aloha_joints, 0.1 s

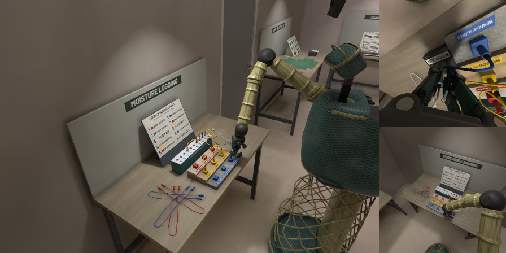R joints 129 -3 33 117 -80 -47 152, 621 -15 92, 21 -32 -92, 83 56 0, 11. Torso joints 732. Base. Camera 300 1427 1166, 37 -77 -52, -91 -40 -5
[2.243, -0.050, 0.581, 2.042, -1.394, -0.817, 2.660, 0.10, 0.732, 0.000, 0.000, 0.000]

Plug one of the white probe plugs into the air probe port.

[2.242, -0.051, 0.578, 2.041, -1.396, -0.816, 2.661, 0.00, 0.732, 0.000, 0.000, 0.000]
